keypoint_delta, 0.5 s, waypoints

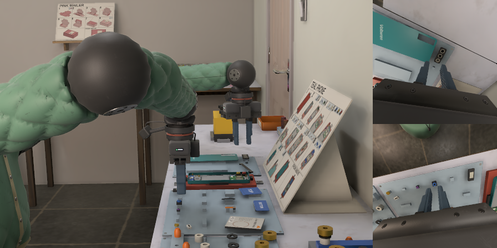R -22 394 1260, 0 100 0, 2 0 100, 16. L 166 379 1682, 1 100 -4, 99 0 16, 28. Camera 1269, 0 19 98, 100 3 0

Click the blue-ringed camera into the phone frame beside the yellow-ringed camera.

R494521500500501500500501500 L500500500
